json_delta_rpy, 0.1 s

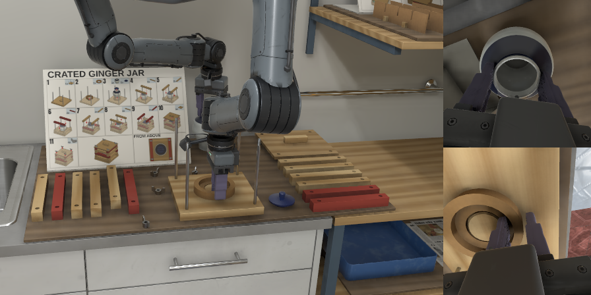R 171 -91 52, 0 0 -100, -77 -64 0, 26. L 518 117 129, 11 2 -99, 17 -98 0, 63. Base. Camera -933 -631 680, 83 40 -38, 45 -89 4

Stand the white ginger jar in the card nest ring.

{"left": {"position": {"x": -0.3, "y": -0.1, "z": 0.1}, "grip": 0.57}}
